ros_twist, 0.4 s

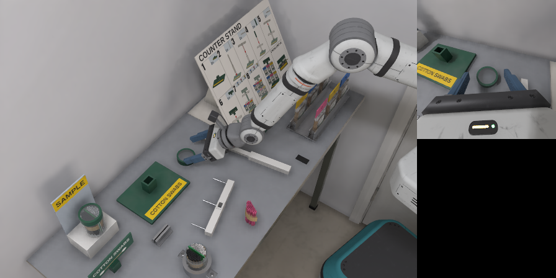R 635 506 800, 62 54 -57, 66 -75 1, 80. Camera -90 989 1827, 53 -40 -75, -61 -79 -1

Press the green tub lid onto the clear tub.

twist: {linear: {x: 0.017, y: 0.012, z: -0.037}, angular: {x: 0.00, y: 0.00, z: 0.00}}
gripper: {position: 0.072}
